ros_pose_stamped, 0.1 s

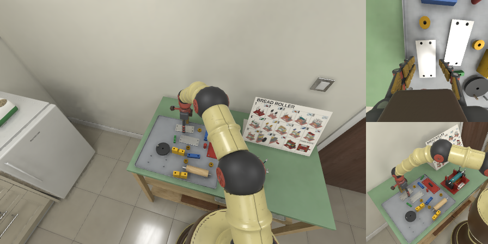R 745 132 41, 0 0 -100, -98 21 0, 72. Base. Camera 57 189 974, 61 -4 -79, -6 -100 0
pose: {position: {x: 0.7446, y: 0.1316, z: 0.0414}, orientation: {x: 0.627, y: -0.779, z: -0.001, w: 0.002}}
gripper: {position: 0.0716}
base: {forward: 0.0000, left: 0.0000, turn_left: 0.000}

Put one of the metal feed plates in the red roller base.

pose: {position: {x: 0.7450, y: 0.1306, z: 0.0345}, orientation: {x: 0.628, y: -0.778, z: -0.001, w: 0.003}}
base: {forward: 0.0002, left: -0.0002, turn_left: 0.000}
